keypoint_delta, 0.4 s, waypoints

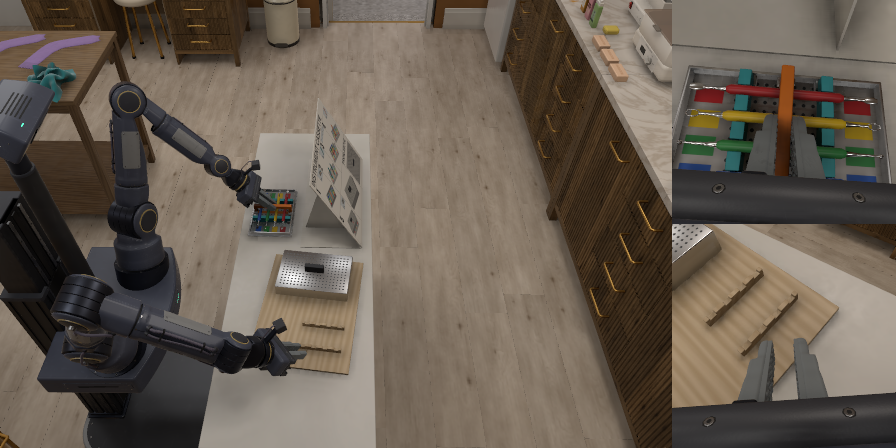R -108 1200 693, 57 71 42, 59 0 -81, 16. L -224 1266 1266, 67 74 -3, -5 0 -100, 11. Base. Camera 1306, -1 73 68, 100 1 0

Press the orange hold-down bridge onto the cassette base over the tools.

R501500500499500499499500499 L501501500497501487499502515 B500500500
